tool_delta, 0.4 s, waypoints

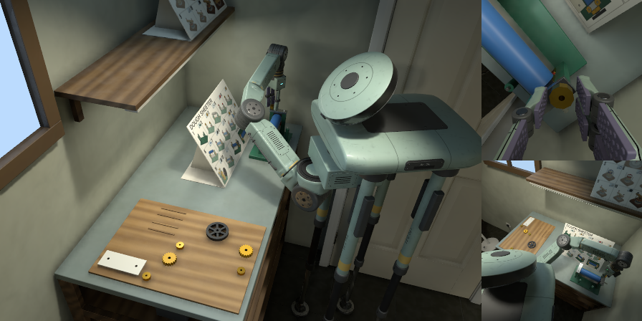R 175 910 1613, 0 100 0, -55 0 84, 32. Base. Camera 1082, 2 61 79, 100 -3 0

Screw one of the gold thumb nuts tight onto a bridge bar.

R500500500500500558486 B500500500
